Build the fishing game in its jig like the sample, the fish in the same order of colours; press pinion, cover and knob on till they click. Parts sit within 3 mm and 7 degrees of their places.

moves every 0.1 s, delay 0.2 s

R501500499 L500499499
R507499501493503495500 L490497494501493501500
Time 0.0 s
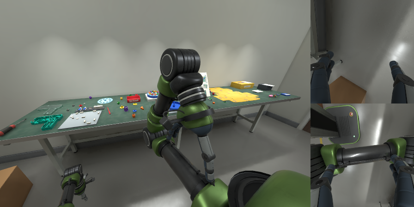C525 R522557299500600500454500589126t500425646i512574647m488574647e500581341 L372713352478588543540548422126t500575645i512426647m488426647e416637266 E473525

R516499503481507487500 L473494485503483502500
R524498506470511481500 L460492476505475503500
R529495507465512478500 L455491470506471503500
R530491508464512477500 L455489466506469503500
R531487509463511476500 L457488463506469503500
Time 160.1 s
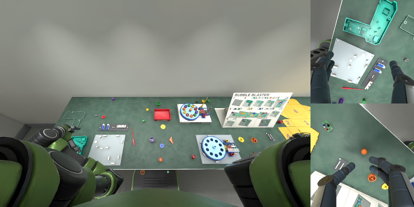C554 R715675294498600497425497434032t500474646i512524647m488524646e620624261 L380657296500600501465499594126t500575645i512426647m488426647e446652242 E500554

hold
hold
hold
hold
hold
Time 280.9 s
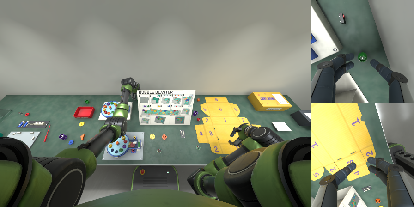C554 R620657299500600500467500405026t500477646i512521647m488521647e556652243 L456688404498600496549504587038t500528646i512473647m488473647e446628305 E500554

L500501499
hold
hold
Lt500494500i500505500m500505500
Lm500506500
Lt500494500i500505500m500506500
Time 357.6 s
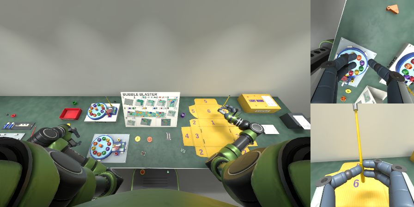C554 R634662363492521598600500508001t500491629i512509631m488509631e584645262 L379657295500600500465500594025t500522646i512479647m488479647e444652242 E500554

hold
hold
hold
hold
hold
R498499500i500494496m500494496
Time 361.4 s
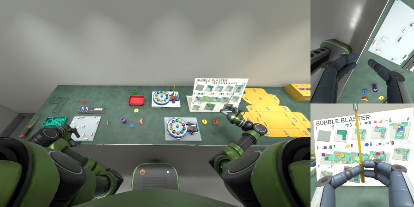C554 R635661363491519598600500509001t500491629i512509631m488509631e586645263 L379657296500600500465500594025t500522646i512479647m488479647e445652242 E500554

B485558500
B486555501
B486551501
B487547500
B489543500
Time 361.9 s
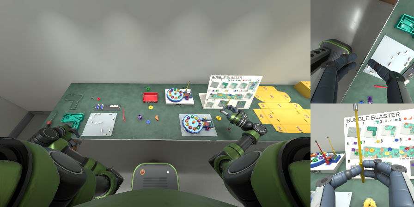C554 R635661363491519598600500509001t500491629i512509631m488509631e586645263 L379657296500600500465500594025t500522646i512479647m488479647e445652242 E500554

B490538500
B491534500
B492529500
B494524500
B495518500
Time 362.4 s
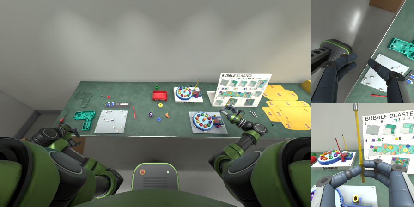C554 R635661363491519598600500509001t500491629i512509631m488509631e586645263 L379657296500600500465500594025t500522646i512479647m488479647e445652242 E500554

B497513500
B498507500
hold
hold
hold
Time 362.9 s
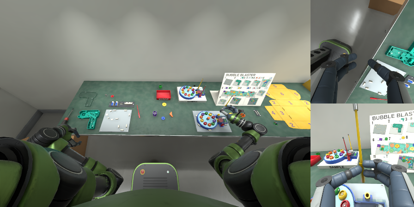C554 R635661363491519598600500509001t500491629i512509631m488509631e586645263 L380657296500600500465500594025t500522646i512479647m488479647e445652242 E500554

hold
hold
R499513498
R500528497500501499500
R501538497
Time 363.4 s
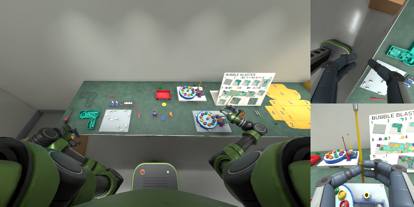C554 R635662363491519598600500509001t500491629i512509631m488509631e585645263 L379657295500600500465500594025t500522646i512479647m488479647e445652242 E500554

R501537497500502499500
R501525498
hold
R500502499
hold
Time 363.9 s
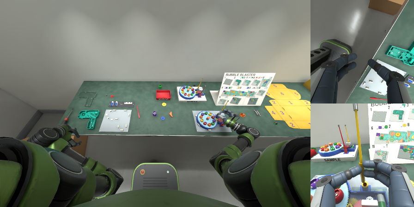C554 R635676362493519598600500507001t500491629i512509631m488509631e586644263 L379657295500600500465500594025t500522646i512479647m488479647e445652242 E500554

hold
R500503501
R501507503
R501509503t500503499i500493495m500493495
R501509502
R500507500
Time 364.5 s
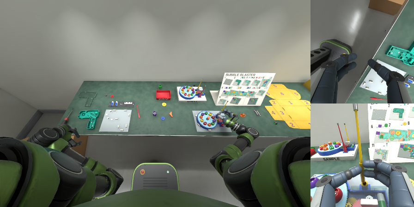C554 R636677363493519598600499507001t500491629i512509631m488509631e587644264 L379657295500600500465500594025t500522646i512479647m488479647e445652242 E500554

R500504499
R499502500
R499501500502500500500
R499500500504500499500
R499500498506500498500
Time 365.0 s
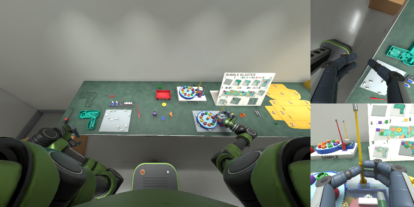C554 R636680363493519598600499507001t500490629i512509631m488508631e588643265 L379657295500600500465500594025t500522646i512479647m488479647e445652242 E500554

R499500497507500498500
R499501496507500498500
R499500497507499498500
R499500497506499498500
R499500498
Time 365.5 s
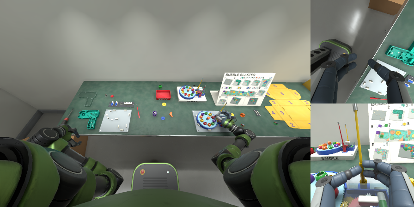C554 R635680362493510599600496507001t500490629i512509630m488508631e589643265 L379657295500600500465500594025t500522646i512479647m488479647e445652242 E500554

R499500498502500499500
hold
hold
hold
R499501498
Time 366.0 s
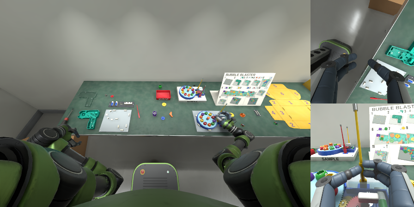C554 R635681362493506600600494508001t500490629i512509630m488508631e590642265 L379657295500600500465500594025t500522646i512479647m488479647e445652242 E500554

R499503498
hold
hold
hold
hold
hold
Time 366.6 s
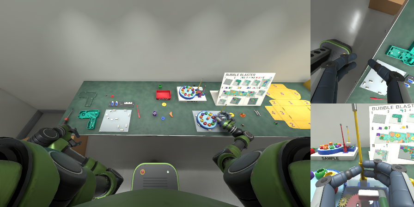C554 R635682362493506600600494508001t500490630i512509630m488509631e590642265 L379657295500600500465500594025t500522646i512479647m488479647e445652242 E500554

Rt500503499i500495497m500495497
Rt500501500i500498499m500498499
Rt500499500i500501500m500501500
R500499499t500498500i500502500m500502500
Rt500496500i500504500m500504500
R500499499t500495500i500505500m500505500
Rt500495500m500505500
Ri500503500
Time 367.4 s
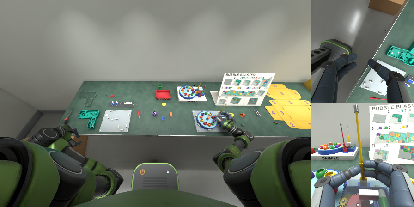C554 R635682362493506600600494508007t500487630i512512631m488511631e590642265 L379657295500600500465500594025t500522646i512479647m488479647e445652242 E500554

hold
hold
hold
hold
hold
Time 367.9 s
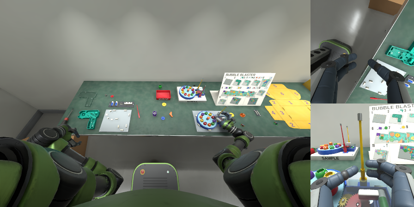C554 R635682362493506600600494508015t500483630i512515631m488515631e590642265 L379657295500600500465500594025t500522646i512479647m488479647e445652242 E500554

hold
hold
hold
hold
hold
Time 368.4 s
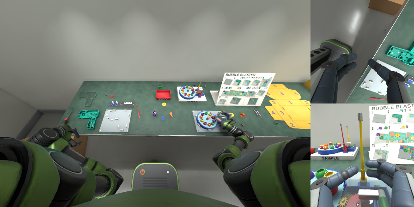C554 R635682362493506600600494508015t500483630i512515631m488516631e590642265 L379657295500600500465500594025t500522646i512479647m488479647e445652242 E500554

R500497489t500498500i500502500m500502500
R501493479
R501484470499500500500
R499475469497500500500
R484470478493499500500
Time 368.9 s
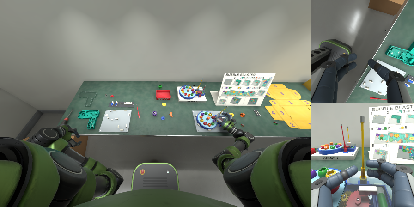C554 R636680357493506600600495507018t500482630i512517631m488517631e587644261 L379657295500600500465500594025t500522646i512479647m488479647e445652242 E500554

R467471491490499500500
R450480501489499499500
R440490505488499499500
R435497506487498499500
R434499506486498499500
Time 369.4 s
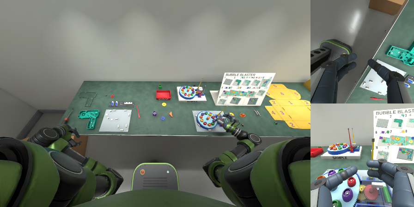C554 R624670351492519598599495509019t500481630i512517631m488517631e571650253 L379657296500600500465500594025t500522646i512479647m488479647e445652242 E500554

R434500506485498499500
R434500506485498499500
R434500506484498499500
R434500506484498499500
R434500506483498499500
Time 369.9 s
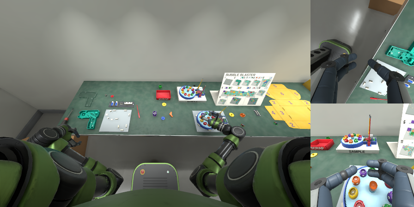C554 R595671354491541591599495512019t500481630i512517631m488517631e556652244 L379657296500600500465500594025t500522646i512479647m488479647e445652242 E500554

R434501506483498499500
R434501506482498499500
R434501506482497498500
R434500507482497498500
R435500507482498498500
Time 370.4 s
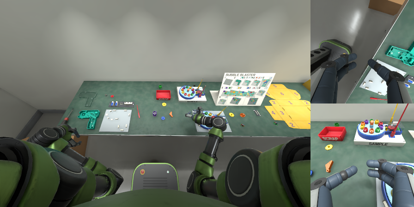C554 R566672357490564576599497516019t500481630i512517631m488517631e554652240 L379657296500600500465500594025t500522646i512479647m488479647e445652242 E500554

R434501507482498498500
R434501507482498498500
R434501507482498498500
R434501507482498498500
R434501507482498498500
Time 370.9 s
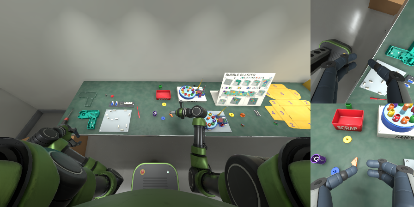C554 R537674359491583555598497520019t500481630i512517631m488517631e556651251 L379657296500600500465500594025t500522646i512479647m488479647e445652242 E500554

R434501507483498498500
R434500507484498498500
R434501506484498498500
R434501507485498498500
R434501507485498498500
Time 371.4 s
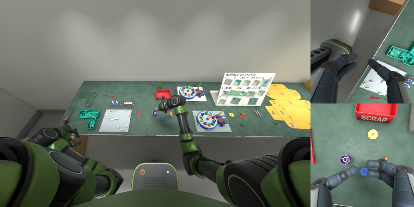C554 R508675362494595531597499523019t500481630i512517631m488517631e548647271 L379657295500600500465500594025t500522646i512479647m488479647e445652242 E500554

R434501507486498498500
R434501507487498498500
R437501506488499498500
R441501505490499498500
R452500504493499499500
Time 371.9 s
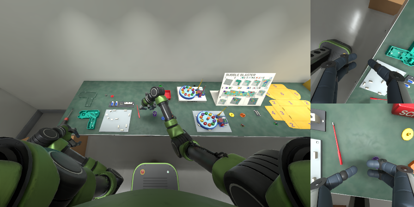C554 R478676365498600510597499525019t500481630i512517631m488517631e532636289 L379657295500600500465500594025t500522646i512479647m488479647e445652242 E500554

R465500503495499500500
R481500501
hold
R499499499
hold
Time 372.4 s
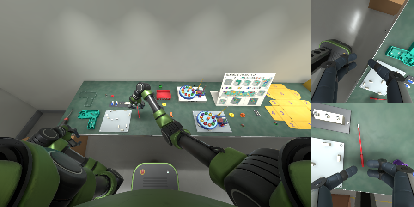C554 R461677366500600500596500526019t500481630i512517631m488517631e523628297 L380657295500600500465500594025t500522646i512479647m488479647e446652242 E500554

hold
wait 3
R502499500
hold
hold
hold
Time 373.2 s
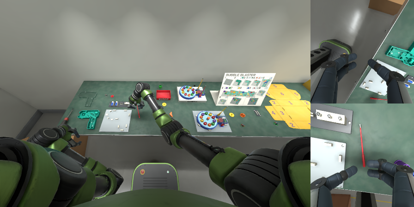C554 R461676366500600500596500526019t500481630i512517631m488517631e523628297 L380657295500600500465500594025t500522646i512479647m488479647e446652242 E500554

R502511497
R503522495
R504533493
R504537493
R503535494500500499500
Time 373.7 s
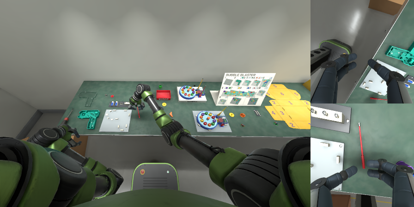C554 R462683365500600500596500526019t500481630i512517631m488517631e524629296 L380657295500600500465500594025t500522646i512479647m488479647e446652242 E500554

R502531495
R501525497
R501521498
R501513499
hold
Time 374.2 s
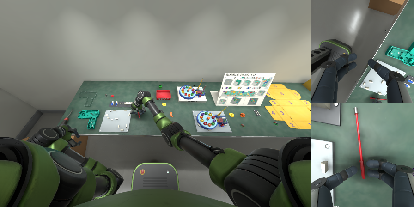C554 R462696363501600500596499526019t500481630i512517631m488517631e524629295 L380657295500600500465500594025t500522646i512479647m488479647e446652242 E500554

hold
hold
Rt500505500i500495500m500494500
hold
R501499500t500505500i500494500m500494500
Rt500505500i500494499m500494499
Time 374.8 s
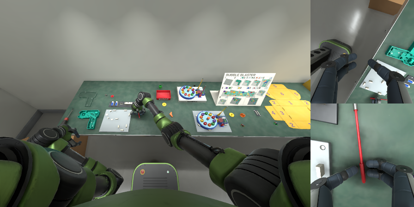C554 R462698364501600500596500526012t500485629i512514631m488514631e524629295 L380657295500600500465500594025t500522646i512479647m488479647e446652242 E500554

Rt500505500i500494499m500494499
Rt500505500i500495500m500495500
Rt500501500i500499500m500500499
R501500499t500502498i500499499m500499499
Rt500503497i500498498m500498498
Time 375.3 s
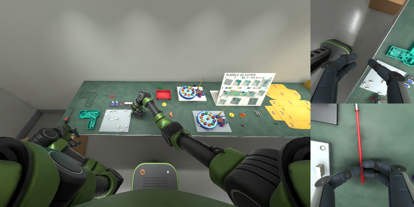C554 R462698364501600500596499526002t500489630i512509631m488508631e524629296 L380657295500600500465500594025t500522646i512479647m488479647e446652242 E500554

Rt500504497i500497498m500497499
hold
hold
Rt500503499
hold
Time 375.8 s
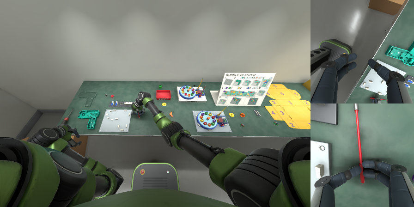C554 R462698364501600500596499526002t500490629i512509630m488508630e524629296 L380657295500600500465500594025t500522646i512479647m488479647e446652242 E500554

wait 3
Rt500504498i500496498m500496498
hold
Rt500505497
hold
hold
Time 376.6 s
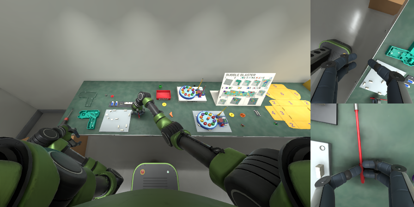C554 R462698364501600500596499526001t500490629i512509630m488508630e524629296 L380657295500600500465500594025t500522646i512479647m488479647e446652242 E500554

R501495499
R501491499
R501488499
R501487499
R501487499
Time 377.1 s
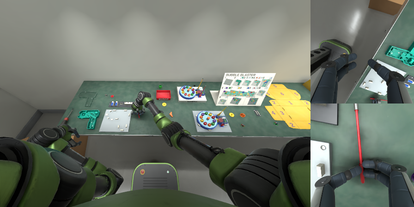C554 R462696364501600500596499526001t500490628i512509630m488508631e524629295 L380657295500600500465500594025t500522646i512479647m488479647e446652242 E500554

R501488499
R501492499
hold
hold
Rt500504499i500495497m500495497
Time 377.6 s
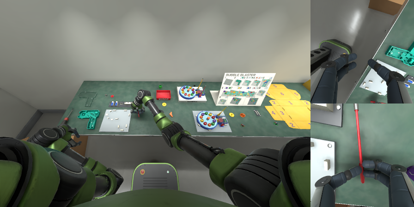C554 R463692364501600500596499526001t500491628i512509630m488508631e524630295 L380657295500600500465500594025t500522646i512479647m488479647e446652242 E500554

R500499499
hold
hold
hold
R500499499
hold
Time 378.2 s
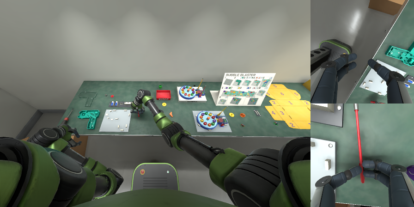C554 R462692364501600500596499526001t500490629i512509630m488508631e524630295 L380657295500600500465500594025t500522646i512479647m488479647e446652242 E500554

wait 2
R501486499
R505474498501500501500
R518465496504501501500
R535465493507503502500
R551473491510504502500
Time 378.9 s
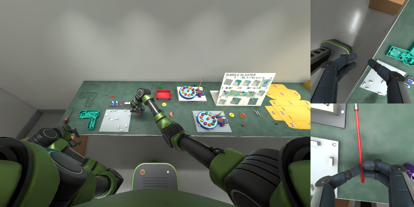C554 R464685363500600501597500526001t500490629i512509630m488508631e526632293 L380657295500600500465500594025t500522646i512479647m488479647e446652242 E500554

R562484489511505502500
R567493488512506502500
R569496488512506502500
R569497488513506502500
R568497488514506502500
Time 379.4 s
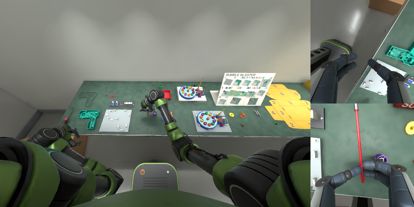C554 R489677360497598518598500519001t500490629i512509630m488508631e541645276 L379657295500600500465500594025t500522646i512479647m488479647e445652242 E500554

R568497488515507501500
R568496488516508501500
R568496487516508500500
R568497487517508500500
R567497488517508500500
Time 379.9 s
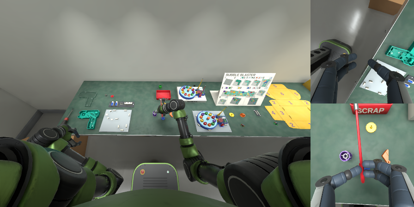C554 R519676356497591540600500508001t500490629i512509630m488508631e554651254 L379657295500600500465500594025t500522646i512479647m488479647e445652242 E500554

R567497488517508500500
R567497488517508499500
R567497488518508498500
R567497488518508498500
R567498488518508498500
